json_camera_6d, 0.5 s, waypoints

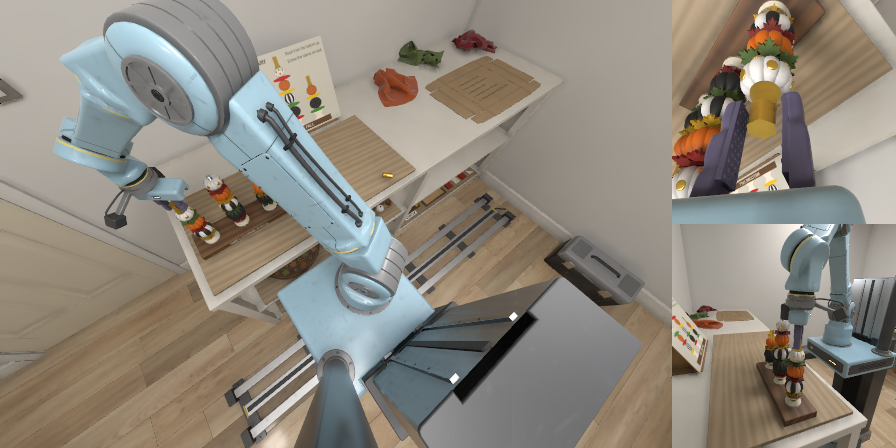R -416 -46 559, 0 46 89, -100 -2 1, 27. Camera 701, 0 -46 -89
{"arm": {"position": [-0.416, -0.046, 0.559], "rotation": [-0.018, 0.888, -0.459, -1.000, -0.016, 0.007], "gripper": 0.027}}

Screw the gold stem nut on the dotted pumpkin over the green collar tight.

{"arm": {"position": [-0.409, -0.035, 0.554], "rotation": [0.873, 0.433, -0.223, -0.487, 0.774, -0.404], "gripper": 0.027}}
